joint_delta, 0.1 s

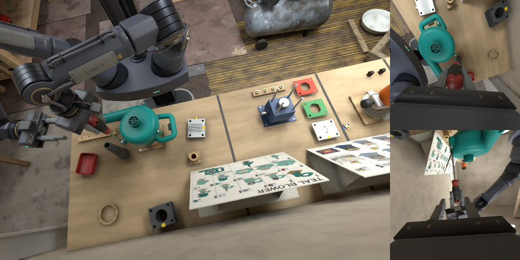R joints 52 22 27 106 54 83 -129, 405 -196 336, 18 98 -7, -98 18 -1, 45. L joints -22 48 45 63 -41 98 -57, 424 -71 352, 1 0 -100, 88 -48 1, 31. Torso joints 525. Base. Camera 714 242 888, -36 -3 -93, 19 98 -10

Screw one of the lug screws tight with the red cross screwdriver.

L471484436499541482774469 B500500500
